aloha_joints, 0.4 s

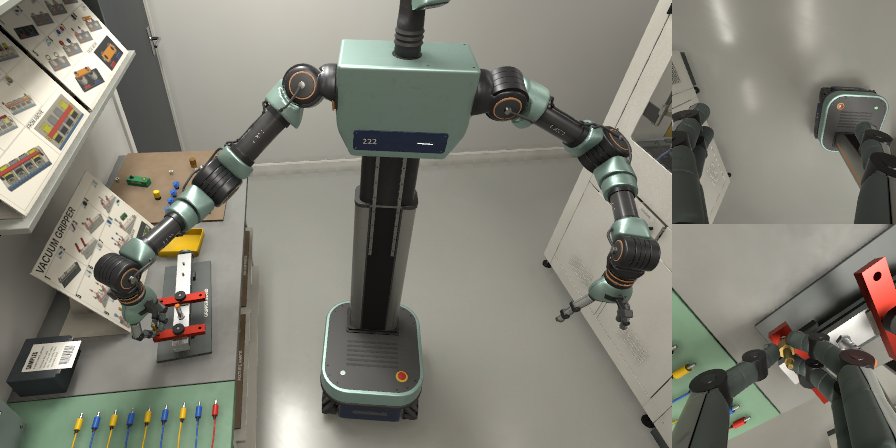R joints 27 41 52 -145 93 -8, 466 -587 107, -10 3 -99, -96 27 10, 4, tips 0 -12 145, 12 11 147, -12 8 146. L joints -13 64 100 -118 81 -81, 378 502 138, 0 0 -100, 0 -100 0, 126, tips 0 75 145, 12 -74 147, -12 -74 147. Torso joints 880. Base. Camera 1090 -97 1046, -75 -4 -66, -7 100 1
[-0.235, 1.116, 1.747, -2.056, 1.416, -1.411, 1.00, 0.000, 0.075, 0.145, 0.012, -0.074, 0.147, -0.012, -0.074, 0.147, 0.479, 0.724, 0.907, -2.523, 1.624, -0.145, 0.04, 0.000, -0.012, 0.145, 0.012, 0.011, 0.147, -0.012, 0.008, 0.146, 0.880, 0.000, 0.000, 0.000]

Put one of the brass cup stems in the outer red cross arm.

[-0.235, 1.117, 1.747, -2.056, 1.416, -1.410, 1.00, 0.000, 0.075, 0.145, 0.012, -0.074, 0.147, -0.012, -0.074, 0.147, 0.482, 0.719, 0.892, -2.529, 1.613, -0.151, 0.00, 0.000, -0.003, 0.141, 0.012, 0.000, 0.142, -0.012, 0.005, 0.145, 0.880, 0.000, 0.000, 0.000]
